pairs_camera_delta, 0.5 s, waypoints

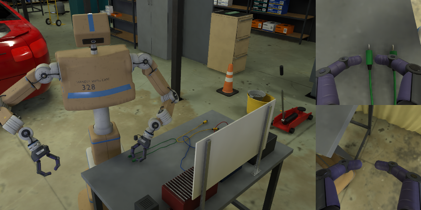R -520 338 1383, 54 84 10, -50 42 -76, 22, tips 0 -19 130, 0 19 131. L -134 316 1601, -48 88 5, -61 -37 70, 22, tips 0 19 130, 0 -19 131. Base. Camera 1054, -1 -88 -48

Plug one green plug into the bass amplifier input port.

R: position x=+0 y=+0 z=+0 rotation rx=+0.0 ry=+0.0 rz=+0.1 thumb thumb_x=+0 thumb_y=+0 thumb_z=+0 index index_x=+0 index_y=+0 index_z=-1 | L: position x=+3 y=+14 z=+2 rotation rx=+0.1 ry=+0.0 rz=+0.1 thumb thumb_x=+0 thumb_y=+0 thumb_z=+0 index index_x=+0 index_y=-1 index_z=-1 | base forward=+0 left=+0 turn_left=+0.0
